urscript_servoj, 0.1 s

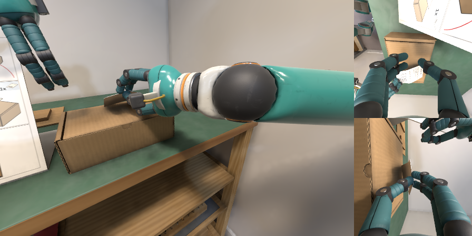R joints 46 50 -55 123 -15 -38 74, 514 -28 985, 80 59 -13, 10 7 99, 0, tips 0 -7 144, 12 5 146, -12 4 146. L joints 108 51 -88 83 111 -75 -114, 537 102 1016, 4 -17 -98, 97 25 -1, 20, tips 0 19 146, 12 -18 147, -12 -18 147. Torso joints 475. Base. Head -20 25. Camera 195 -31 1060, 85 -31 -42, -34 -94 0
servoj([0.8074, 0.8802, -0.9638, 2.1501, -0.2684, -0.6649, 1.2855]) # right
rq_move(255) # right
set_thumb([0.000, -0.007, 0.144]) # right
set_index([0.012, 0.005, 0.146]) # right
set_middle([-0.012, 0.004, 0.146]) # right
servoj([1.8824, 0.8976, -1.5400, 1.4501, 1.9305, -1.3010, -1.9932]) # left
rq_move(215) # left
set_thumb([0.000, 0.019, 0.146]) # left
set_index([0.012, -0.018, 0.147]) # left
set_middle([-0.012, -0.018, 0.147]) # left
set_torso([0.475])
set_base([0.000, 0.000, 0.0000])
set_head([-0.3436, 0.4367])

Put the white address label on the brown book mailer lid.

servoj([0.7998, 0.8675, -0.9614, 2.1430, -0.2737, -0.6801, 1.2870]) # right
set_thumb([0.000, 0.010, 0.135]) # right
set_index([0.012, -0.008, 0.140]) # right
set_middle([-0.012, -0.012, 0.138]) # right
servoj([1.8813, 0.8848, -1.5390, 1.4351, 1.9298, -1.3022, -1.9955]) # left
rq_move(234) # left
set_thumb([0.000, 0.012, 0.143]) # left
set_index([0.012, -0.013, 0.145]) # left
set_middle([-0.012, -0.013, 0.145]) # left
set_base([0.000, 0.000, -0.0001])
